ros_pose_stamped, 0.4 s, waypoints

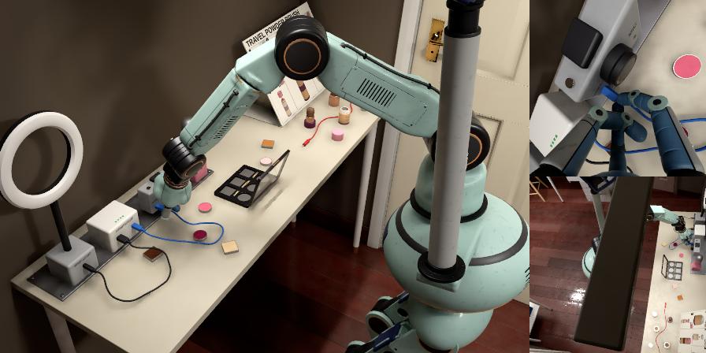R 578 259 179, 45 -14 -88, -89 -4 -45, 14, tips 0 28 102, 8 3 141, -7 4 141. Base. Camera -201 1034 1084, 42 -68 -60, -85 -53 0
pose: {position: {x: 0.5782, y: 0.2587, z: 0.1794}, orientation: {x: -0.689, y: 0.684, z: -0.213, w: 0.113}}
gripper: {position: 0.0137}
thumb: {thumb_x: 0.0000, thumb_y: 0.0282, thumb_z: 0.1023}
index: {index_x: 0.0081, index_y: 0.0028, index_z: 0.1412}
middle: {middle_x: -0.0065, middle_y: 0.0040, middle_z: 0.1406}
base: {forward: 0.0000, left: 0.0000, turn_left: 0.000}

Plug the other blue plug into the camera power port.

pose: {position: {x: 0.5891, y: 0.2581, z: 0.1796}, orientation: {x: -0.688, y: 0.684, z: -0.214, w: 0.115}}
gripper: {position: 0.0154}
thumb: {thumb_x: 0.0000, thumb_y: 0.0283, thumb_z: 0.1015}
index: {index_x: -0.0078, index_y: -0.0044, index_z: 0.1301}
middle: {middle_x: 0.0085, middle_y: -0.0041, middle_z: 0.1297}
base: {forward: 0.0001, left: 0.0000, turn_left: 0.000}
